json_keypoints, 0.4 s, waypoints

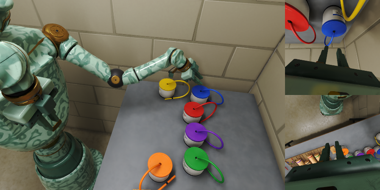R 344 -115 398, 0 9 -100, -10 99 9, 18. L 695 483 170, 69 25 -68, -14 97 21, 28. Camera 677 -288 805, -25 64 -73, 93 37 0
{"right": {"points": [344.6, -126.8, 517.4, 346.0, -134.4, 396.1, 342.0, -96.6, 399.7]}, "left": {"points": [612.4, 452.9, 251.7, 691.6, 506.1, 175.0, 698.6, 459.3, 165.0]}}

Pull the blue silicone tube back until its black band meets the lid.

{"right": {"points": [344.5, -126.9, 517.4, 346.0, -134.4, 396.1, 342.0, -96.6, 399.7]}, "left": {"points": [594.3, 446.0, 306.5, 659.0, 494.3, 214.5, 664.5, 447.0, 206.2]}}
